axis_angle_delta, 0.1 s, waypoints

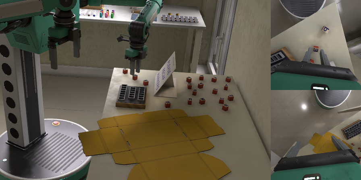R 459 -351 274, 0 0 -100, 0 100 0, 110. L 471 147 43, -1 0 -100, 19 98 0, 31. Base. Camera 1163 -1231 754, -39 79 -47, 88 47 6

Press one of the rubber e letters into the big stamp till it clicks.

right position: 0.0 0.0 0.0; rotation: -0.72 -0.69 0.01 0.1
left position: 0.1 0.0 -1.8; rotation: -0.24 0.18 -0.95 0.4
base: 0.0 0.0 0.0
